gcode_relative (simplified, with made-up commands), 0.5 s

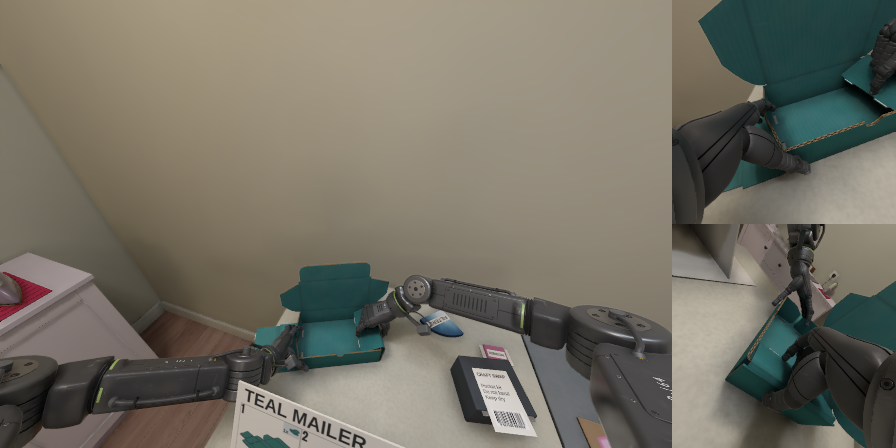R 476 -136 852, 1 10 -99, 6 99 10, 34, tips 13 6 104, 13 68 105, 5 36 63, -8 34 56, -17 33 50. L 445 51 834, -2 -50 -87, -100 -5 6, 81, tips 20 -10 107, 22 -112 89, 2 -116 88, -11 -111 88, -26 -105 70. Base. Camera 142 -9 1450, 83 -8 -55, -10 -100 0

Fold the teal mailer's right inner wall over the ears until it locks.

T1 G91 G1 X-0.2 Y-4.1 Z-3.1 A-3.6 B0.2 C1.0 S12.2
T1 M100 (thumb) 0.5 9.2 0.0
T1 M100 (index) 0.7 -7.6 -1.0
T1 M100 (middle) 0.0 0.0 -1.7
T1 M100 (ring) -0.2 -0.1 -1.9
